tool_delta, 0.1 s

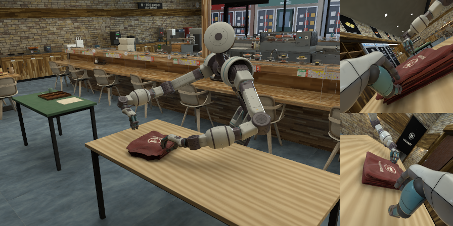R -319 802 2184, 15 95 -27, 46 -31 -84, 60, tips 22 17 153, 30 98 154, 6 98 154. L -54 844 1848, -54 77 34, 66 64 -39, 15, tips 21 -40 153, 30 -76 155, 6 -76 155. Base. Camera 909, -1 30 95, 100 4 0

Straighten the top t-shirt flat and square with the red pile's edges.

R499500499500500500501t500500500i500500500m500500500 L500498502501500500493t500495498i500504499m500502499 B500500500
